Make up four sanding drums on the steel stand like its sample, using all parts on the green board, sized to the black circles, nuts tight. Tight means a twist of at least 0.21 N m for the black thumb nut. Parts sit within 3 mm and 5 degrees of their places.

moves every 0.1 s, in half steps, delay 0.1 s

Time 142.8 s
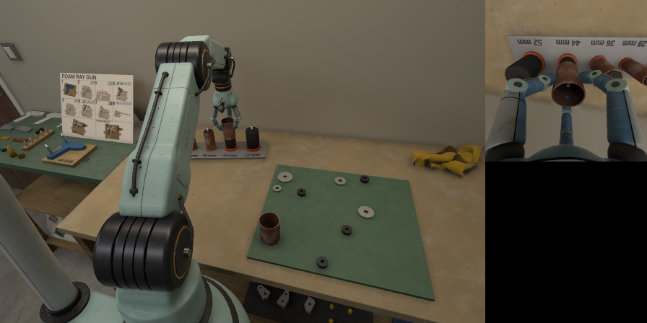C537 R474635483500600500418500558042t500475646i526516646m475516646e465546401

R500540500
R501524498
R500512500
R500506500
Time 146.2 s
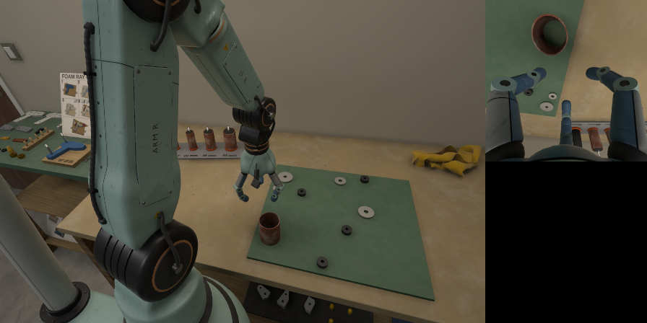C537 R500632386499600501419499558071t500457646i538522646m462522646e469500344

R516506439
R511504460
R507502481
hold
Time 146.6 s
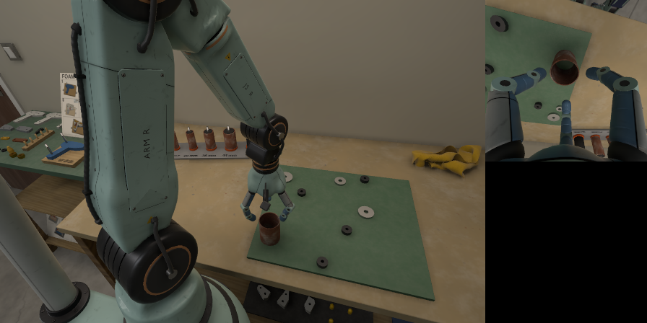C537 R504634372499600501419499558071t500457646i538522646m462522646e469498339

hold
hold
hold
hold
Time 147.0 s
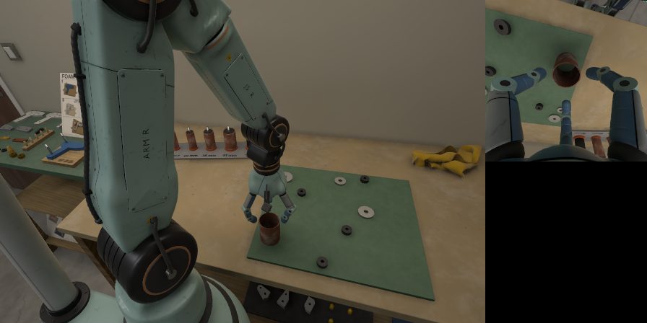C537 R504634372500600500419500558071t500457646i538522646m462522646e469498339

hold
R500518500
R500536500
R500548500
R500550500
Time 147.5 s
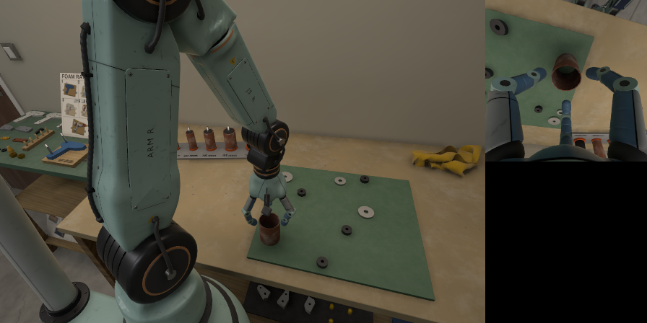C537 R504638372500600500419500558071t500457646i538522646m462522646e472500342

R500540500
R500526500
R500512500
hold
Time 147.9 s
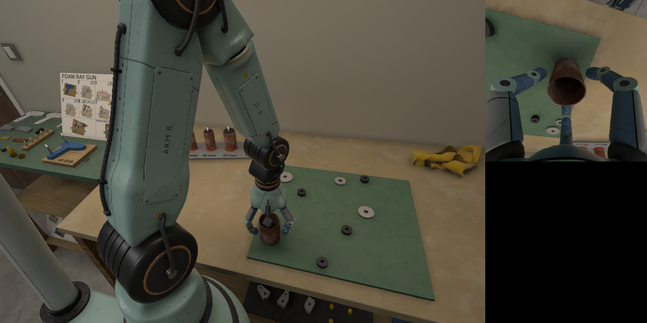C537 R504646372500600500419500558071t500457646i538522646m462522646e478504349

hold
Rt500505500i496498500m504497500
hold
Rt500505500i496498500
Rt500505500i496498500m504498500
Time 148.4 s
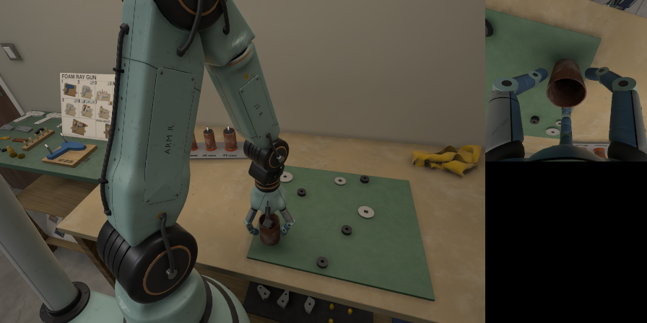C537 R504647372500600500419500558065t500460646i535520647m465521646e479504349

Rt500505500i496498500m504498500
Rt500505500i496498500m504498500
Rt500505500i496498500m504498500
Rt500505500i496497500m504498500
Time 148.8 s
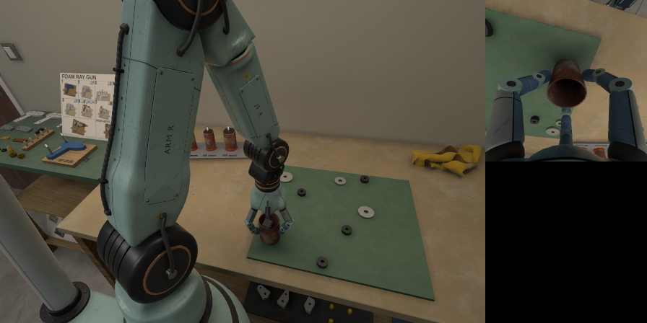C537 R504647372500600500419500558055t500466647i531518647m469518646e479504349

Rt500503499i496498499
Rt500508497i488493496m511493496
Rt500515494i481489492m519489492
Rt500516494i479487491m521488491
Ri480488492
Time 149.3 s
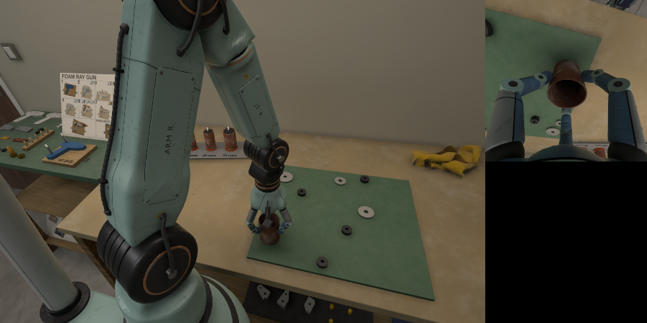C537 R504647372500600500419500558051t500468646i529517646m471517646e479504349

R500496500m519489493
R500490500
R500482500
R501476503
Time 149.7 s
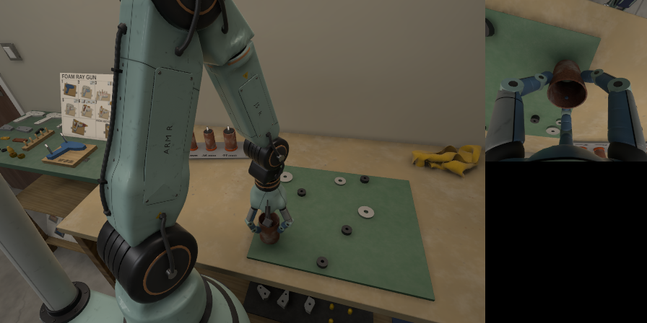C537 R504646372500600500419500558050t500469646i529517646m471517646e478503349

R500466519
R497458540
R493460569
R495468593
